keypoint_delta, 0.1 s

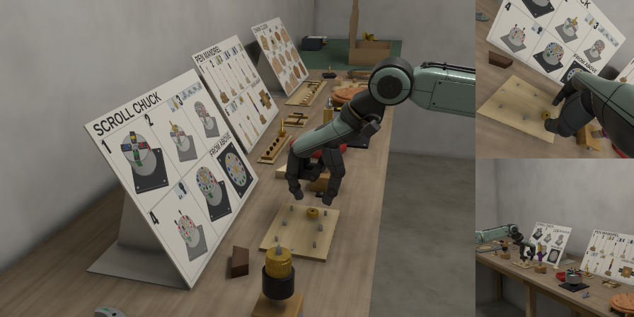R 138 410 802, 0 100 0, -90 0 43, 21, tips 19 28 148, 20 85 150, 8 52 89, -13 49 79. Base. Camera 468, -1 38 92, 100 2 0

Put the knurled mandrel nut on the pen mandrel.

R501519501495500501504500497t500500500i501500499m500501500r500500500 B500500500
